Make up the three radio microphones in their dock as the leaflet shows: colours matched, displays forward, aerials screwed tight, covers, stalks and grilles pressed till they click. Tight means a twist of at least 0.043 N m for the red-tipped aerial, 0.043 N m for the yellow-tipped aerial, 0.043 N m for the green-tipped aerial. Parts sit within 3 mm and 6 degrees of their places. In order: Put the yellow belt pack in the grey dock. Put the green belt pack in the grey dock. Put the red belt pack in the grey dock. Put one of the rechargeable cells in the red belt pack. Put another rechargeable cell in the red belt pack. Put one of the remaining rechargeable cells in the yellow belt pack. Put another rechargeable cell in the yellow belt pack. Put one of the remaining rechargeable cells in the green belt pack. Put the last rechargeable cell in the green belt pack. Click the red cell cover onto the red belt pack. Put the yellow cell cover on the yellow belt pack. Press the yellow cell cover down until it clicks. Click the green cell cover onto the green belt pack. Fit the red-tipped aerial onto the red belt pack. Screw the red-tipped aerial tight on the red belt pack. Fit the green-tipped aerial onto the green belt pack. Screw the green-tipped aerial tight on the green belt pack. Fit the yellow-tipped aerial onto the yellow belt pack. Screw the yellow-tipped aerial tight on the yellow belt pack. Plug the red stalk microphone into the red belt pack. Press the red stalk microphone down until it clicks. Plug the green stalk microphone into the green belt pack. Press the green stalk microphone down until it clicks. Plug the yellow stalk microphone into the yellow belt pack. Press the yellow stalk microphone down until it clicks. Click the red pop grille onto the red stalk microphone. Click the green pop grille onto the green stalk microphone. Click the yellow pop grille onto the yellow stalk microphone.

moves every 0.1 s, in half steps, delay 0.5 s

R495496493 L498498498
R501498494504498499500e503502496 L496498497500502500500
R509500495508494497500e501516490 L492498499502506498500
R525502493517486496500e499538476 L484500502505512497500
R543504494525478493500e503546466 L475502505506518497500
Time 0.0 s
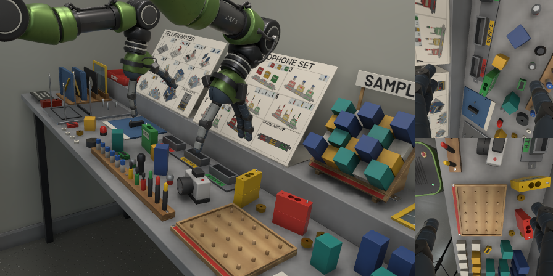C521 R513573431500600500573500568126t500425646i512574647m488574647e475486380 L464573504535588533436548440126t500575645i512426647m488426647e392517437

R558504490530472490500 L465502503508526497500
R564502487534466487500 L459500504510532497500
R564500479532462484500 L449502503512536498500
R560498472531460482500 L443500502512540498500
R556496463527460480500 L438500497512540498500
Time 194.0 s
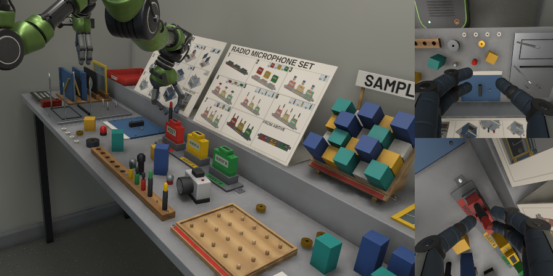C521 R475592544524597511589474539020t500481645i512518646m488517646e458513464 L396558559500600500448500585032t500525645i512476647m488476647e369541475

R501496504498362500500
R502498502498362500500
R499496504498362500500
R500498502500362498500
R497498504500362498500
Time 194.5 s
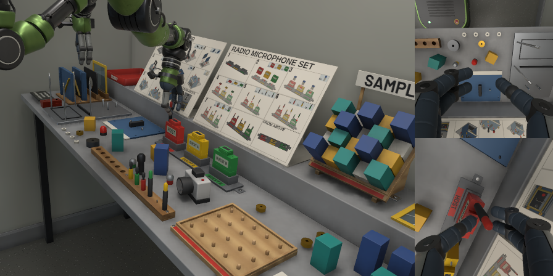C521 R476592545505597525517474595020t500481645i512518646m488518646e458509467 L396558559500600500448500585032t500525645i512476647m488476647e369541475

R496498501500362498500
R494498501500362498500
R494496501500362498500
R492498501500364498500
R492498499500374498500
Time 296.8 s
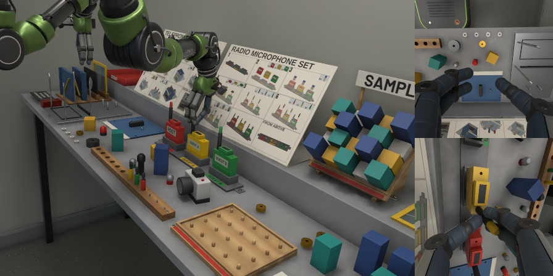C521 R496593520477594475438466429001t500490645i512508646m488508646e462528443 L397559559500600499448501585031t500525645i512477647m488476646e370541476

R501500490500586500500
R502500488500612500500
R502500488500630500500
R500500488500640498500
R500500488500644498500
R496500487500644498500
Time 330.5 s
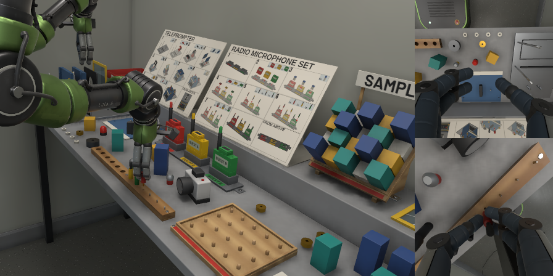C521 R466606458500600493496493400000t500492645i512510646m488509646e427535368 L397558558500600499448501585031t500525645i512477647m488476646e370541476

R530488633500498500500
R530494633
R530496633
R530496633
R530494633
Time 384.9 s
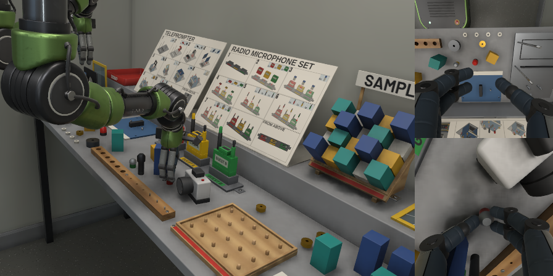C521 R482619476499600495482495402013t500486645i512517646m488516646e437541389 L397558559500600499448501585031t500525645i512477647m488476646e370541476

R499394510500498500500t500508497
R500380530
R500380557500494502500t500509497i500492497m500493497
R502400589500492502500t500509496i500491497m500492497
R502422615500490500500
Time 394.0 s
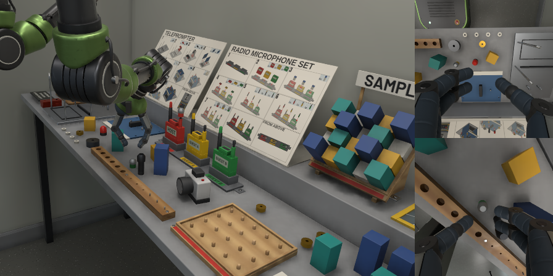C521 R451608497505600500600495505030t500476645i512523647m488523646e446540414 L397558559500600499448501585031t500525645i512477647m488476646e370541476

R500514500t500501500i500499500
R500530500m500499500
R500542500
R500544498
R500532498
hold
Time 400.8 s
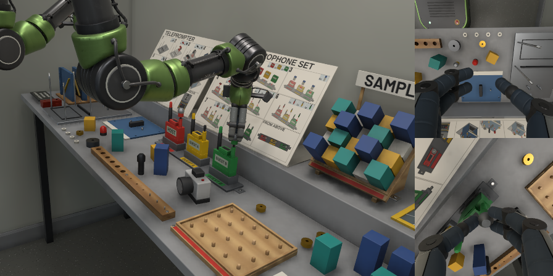C521 R525587480500600495493495400013t500485645i512514646m488515646e458539411 L397558559500600499448501585031t500525645i512477647m488476646e370541476

R498518498
R498520498
R498522498
hold
Rt500515494i500489496m500490497
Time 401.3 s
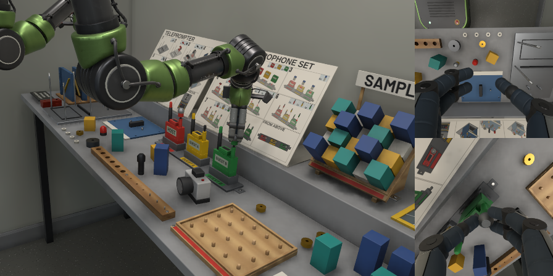C521 R525588481500600495493495400012t500486645i512514646m488515645e458539411 L397558558500600499448501585031t500525645i512477647m488476646e370541476

R497514495
R497510495
hold
hold
hold
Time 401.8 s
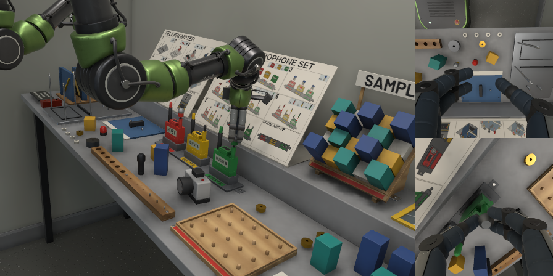C521 R525589481500600495493495400011t500486644i512513645m488515645e458539411 L397558558500600499448501585031t500525645i512477647m488476646e370541476

hold
R498506498t500507497i500494498m500494498 L509512493500512500500t500498500i500501500m500501500
R498498498500500500500t500501500i500499500m500499500 L522528487498524500500t500494499i500505499m500504499
R499482496t500498500i500501500m500501500 L540552475498546500500t500498500i500502500m500502500
R498464488t500497500i500502500m500503500 L555570469498562498500t500494498i500505499m500505499
R497442461502502500500t500497500i500504500m500504500 L564584463496574497500t500502501i500498501m500499501
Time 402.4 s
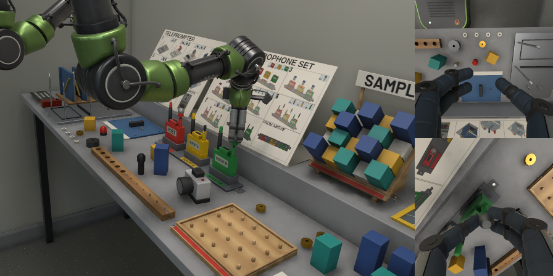C521 R525589481500600495493495400011t500486644i512514645m488515645e458539411 L397558559500600499448501585031t500525645i512477647m488476646e370541476

R494430430502504500500t500494500i500506500m500505500 L570592459496580497500
R492436400502508500500i500506501 L573596458496582497500
R491446380502508500500t500495501m500502501 L575600458498584498500i500499500m500499500
R490458367502510500500m500501501 L574606460498582498500
R491464363502510500500 L570614461498578498500
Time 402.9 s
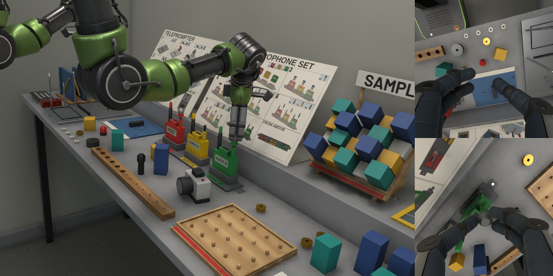C521 R525584479500600495492495400018t500483645i512516646m488518646e457540410 L405569555499600497477502597022t500520644i512481646m488480646e365540470

R489468363500510500500i500501500 L559622468498566498500
R489468363500510500500 L546622474498552498500
R489468361500510500500 L529606484499532496500
R489468361502510500500 L514582490499518496500
R489470365502510500500 L503550494
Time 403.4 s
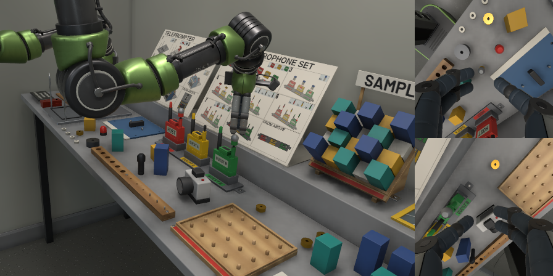C521 R524573455500600498486498401029t500477646i512522647m488522647e448541401 L421590547497600496535505594028t500523646i512478647m488478647e359538468

R490472373500510500500
R493478394
R493482420500506500500
R497490453
R497494475
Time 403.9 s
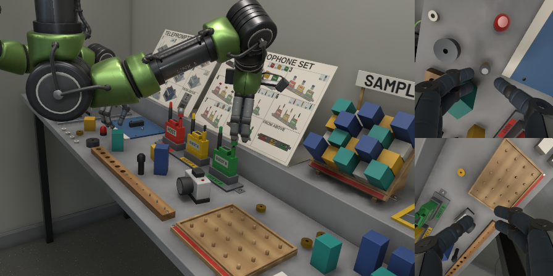C521 R522567428500600500479500402029t500476646i512523647m488522647e439541397 L427610543497600495556506582028t500523646i512478647m488478647e360539470

hold
hold
hold
R498500500
hold
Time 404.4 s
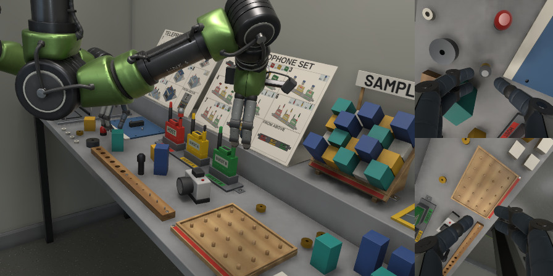C521 R521563412500600501475501403029t500476646i512523647m488522647e438541398 L427611543498600495557505582028t500523646i512478647m488478647e360539470

L498508502
L499522504
L499536504
L499544504
L498540502
L498524500502500500500
hold
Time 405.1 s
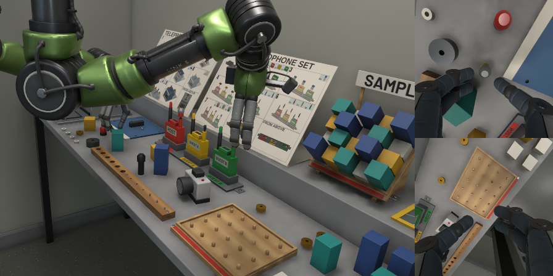C521 R522563412500600500475500403029t500476646i512523647m488522647e438541398 L427613543497600495556505582028t500523646i512478647m488478647e360539470

hold
hold
L498500500t500495500i500505500m500504500
Lt500494500m500505500
Lt500494500i500505500m500505500
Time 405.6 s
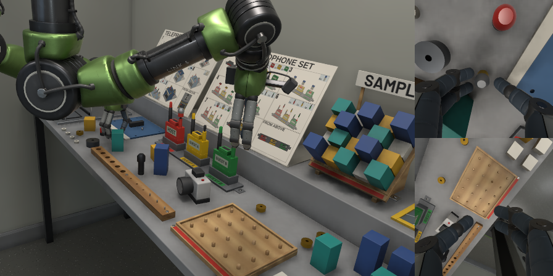C521 R522563412500600500475500403029t500476646i512523647m488522647e438541398 L427619544497600496556505582028t500523646i512478647m488478647e362539471

Lt500494500i500506500m500505500
Lt500494500i500505500m500505500
Lt500499500i500503500m500505500
Lt500496498i500504499m500503499
Lt500491496i500507497m500506497
Lt500487494i500509496m500508496
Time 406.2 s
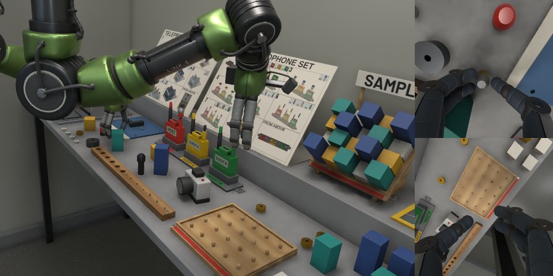C521 R522563412500600500475500403029t500476646i512523647m488522647e438541398 L427619544497600496556505582017t500517646i512483647m488483647e362539471

hold
Lm500508497
Lt500489496i500509497m500509497
Lt500490496
hold
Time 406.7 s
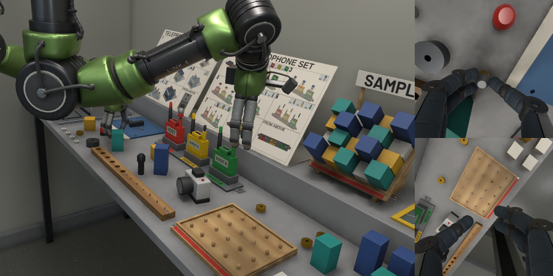C521 R522563412500600500475500403029t500476646i512523647m488522647e438541398 L427619544497600496556505582013t500515646i512485647m488485647e362539471

hold
L498482500500498500500
L498460500
L498426500500496500500
L500398498500496500500
L507376495500496500500
L520370489
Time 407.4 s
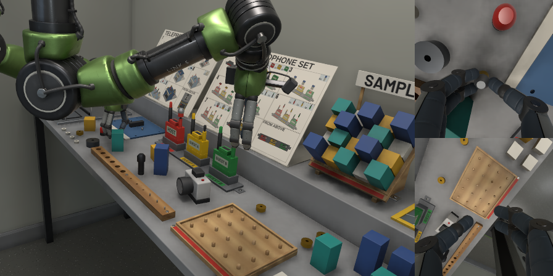C521 R522563412500600500475500403029t500476646i512523647m488522647e438541398 L427619544497600496556505583012t500514645i512485647m488484646e361539471

L544380476500494500500
L572400464498488500500
L597430453498482500500
L615456445498478500500
L623474441500476500500
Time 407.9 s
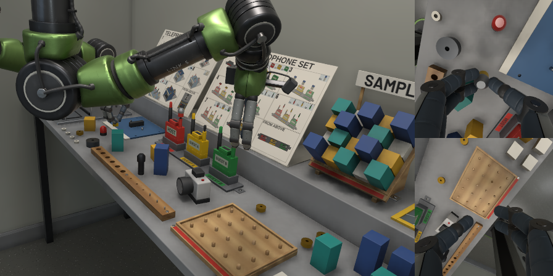C521 R522563412500600500475500403029t500476646i512523647m488522647e438541398 L428599544497600496554505584012t500514645i512485647m488484646e359539470

L626484437500476500500
L626486437500476500500
L626488435498476500500
L626488437498474500500
L626488437498474500500
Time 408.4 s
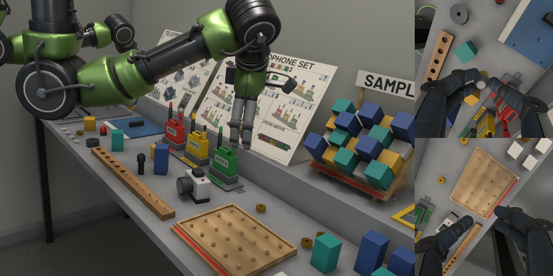C521 R522563412500600500475500403029t500476646i512523647m488522647e438541398 L448585535498600496544505590012t500514645i512485647m488484646e366541481

L626488437500474500500
L624488437500476498500
L622490438500476498500
L613494441500478498500t500490497i500510496
L591502454500482500500
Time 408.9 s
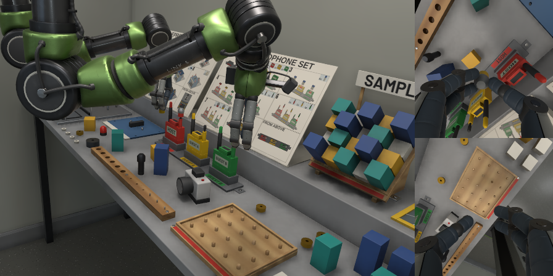C521 R522563412500600500475500403029t500476646i512523647m488522647e438541398 L474583522498600495527505596012t500514645i512485647m488484646e388541489

L563510467498486500500
L535510483
hold
hold
hold
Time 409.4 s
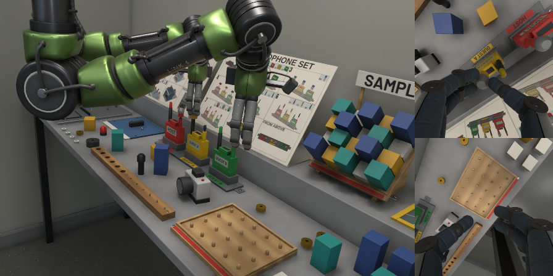C521 R522564412500600500475500403029t500476646i512523647m488522647e438541398 L497581511499600495512505599012t500514645i512485647m488484646e408535489

hold
hold
hold
hold
hold
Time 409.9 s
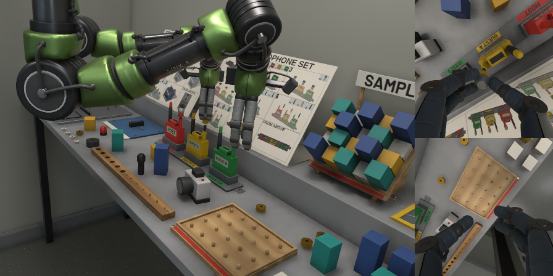C521 R522563412500600500475500403029t500476646i512523647m488522647e438541398 L504583508499600494507506600012t500514646i512485646m488485646e417532488

L496498501
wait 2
L498502502
L498506502
L498508502
L496508501
L496508499
L496506499
L496506499
